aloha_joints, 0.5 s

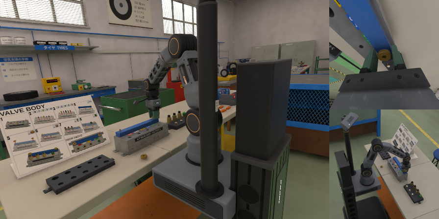R joints 14 14 113 0 53 -90, 451 -94 964, 1 0 -100, 97 -24 1, 37. Torso joints 465. Base. Camera -321 617 1262, 67 -70 -24, -73 -68 -7
[0.238, 0.238, 1.972, 0.002, 0.922, -1.566, 0.39, 0.465, 0.000, 0.000, 0.000]

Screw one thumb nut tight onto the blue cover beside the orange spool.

[0.236, 0.238, 1.973, -0.002, 0.921, -2.659, 0.39, 0.465, 0.000, 0.000, 0.000]
